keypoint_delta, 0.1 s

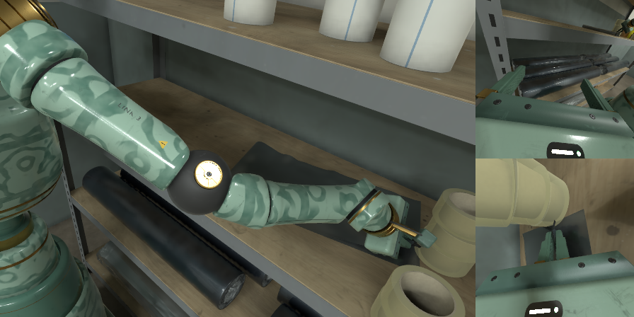R 406 467 472, 74 62 26, -29 64 -71, 7. L -641 572 869, 96 11 27, 27 4 -96, 110. Camera 1397, 6 54 84, 99 -11 0

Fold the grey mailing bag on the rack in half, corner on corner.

R499498500506489512496512486
